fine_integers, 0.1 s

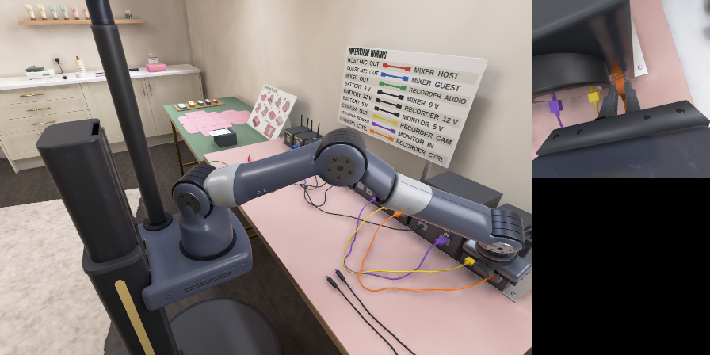R 657 -444 878, 53 1 -85, 1 -100 -1, 16. Base. Camera -43 -600 1429, 38 77 -51, 89 -45 -1
65694,-44367,87834,-30142,-70,-8586,1577,0,0,0

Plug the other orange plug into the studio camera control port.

65670,-44342,87818,-30137,-72,-8566,3077,4,0,0
